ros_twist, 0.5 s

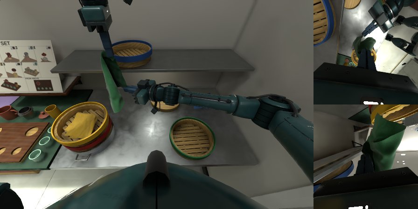R 517 131 292, 43 89 -18, -90 43 -1, 2. L 502 156 456, 0 -1 -100, -99 -15 0, 3. Base. Head 0 46. Camera 110 0 611, 70 0 -72, 0 -100 0

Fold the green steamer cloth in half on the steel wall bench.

right_twist: {linear: {x: -0.011, y: -0.030, z: 0.003}, angular: {x: -0.20, y: 0.05, z: 0.08}}
right_gripper: {position: 0.000}
left_twist: {linear: {x: -0.005, y: 0.016, z: -0.019}, angular: {x: 0.00, y: 0.00, z: -0.43}}
left_gripper: {position: 0.004}
cmd_vel: {linear: {x: 0.000, y: 0.000}, angular: {z: 0.000}}
head: {pan: 0.00, tilt: 0.00}
